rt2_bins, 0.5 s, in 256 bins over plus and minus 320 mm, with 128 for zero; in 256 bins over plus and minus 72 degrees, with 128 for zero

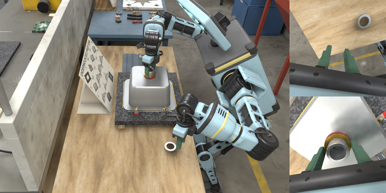R 476 -12 204, 0 0 -100, -50 -86 0, 65. L 371 486 190, 0 0 -100, -53 -85 0, 31. Base. Camera 580 1259 1076, -5 -77 -63, -100 4 3

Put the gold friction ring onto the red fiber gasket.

0 128 128 125 128 128 128 121 128 128 128 128 128 128 183 128 128 128
